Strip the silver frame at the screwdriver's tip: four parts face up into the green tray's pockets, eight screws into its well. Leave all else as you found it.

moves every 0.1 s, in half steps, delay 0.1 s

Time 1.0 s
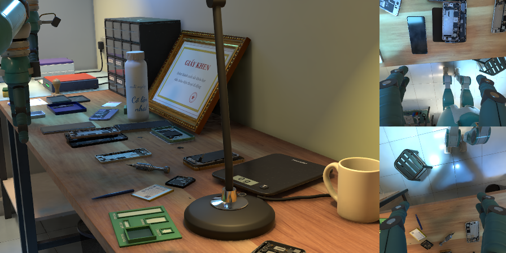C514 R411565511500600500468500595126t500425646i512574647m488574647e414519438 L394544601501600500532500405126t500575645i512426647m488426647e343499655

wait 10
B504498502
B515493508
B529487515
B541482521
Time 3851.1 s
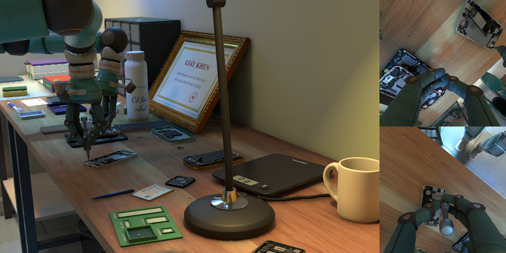C514 R436583549500600500409500541004t500489645i512510646m488511646e447505478 L438584589481595476467471410000t500505645i512497647m488495646e377529624

hold
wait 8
R502500500
R502496500
R500494500
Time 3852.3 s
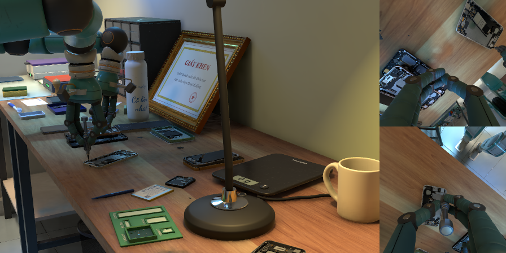C514 R436582549500600499409500541004t500489645i512510646m488511646e447505478 L438584589481595476467471410000t500505645i512497647m488495646e377529624

hold
hold
R498500500
R498502500
R498504500
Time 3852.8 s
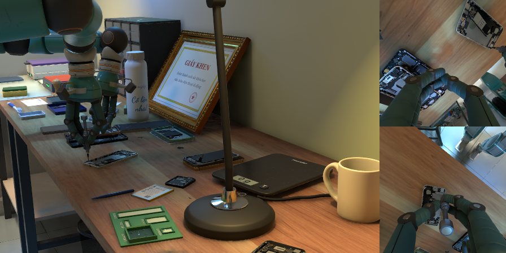C514 R436582549500600499409500541004t500489645i512510646m488511646e446504478 L438584589481595476467471410000t500505645i512497647m488495646e377529624

R500506498
hold
R500504500
R500506500
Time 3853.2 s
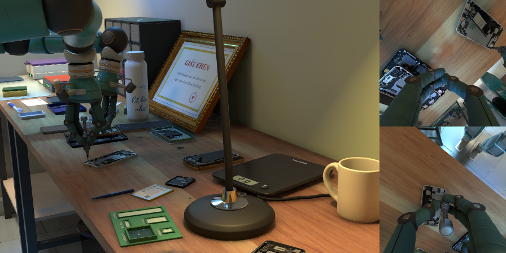C514 R435582549500600500409500541004t500489645i512510646m488511646e447505478 L438584589481595476467471410000t500505645i512497647m488495646e377529624

hold
hold
hold
hold
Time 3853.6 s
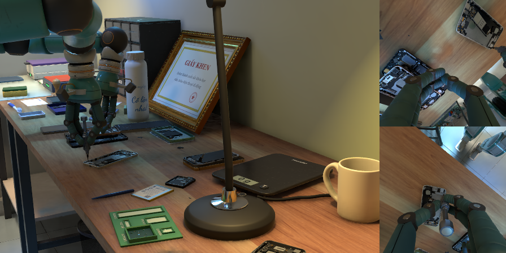C514 R435583549500600500409500541004t500489645i512510646m488511646e447505478 L438584589481595476467471410000t500505645i512497647m488495646e377529624

hold
hold
hold
R500506500500470500500
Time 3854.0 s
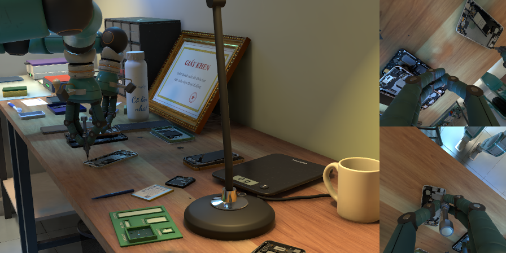C514 R435583549500600500409500541004t500489645i512510646m488511646e447505478 L438584589481595476467471410000t500505645i512497647m488495646e377529624

R500506500500438500500e500504502
R500504500498416502500
R500504502498402502500e500502502
R500504502500396500500
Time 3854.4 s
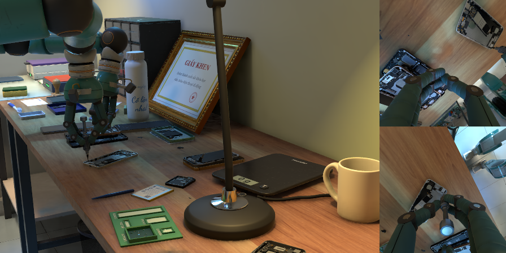C514 R436583549500600499400500496004t500489645i512510646m488511646e447505478 L438584589481595476467471410000t500505645i512497647m488495646e377529624

R498504502500396500500
R498504502500396500500e500502500
R498504502500394500500
R498504502498394500500
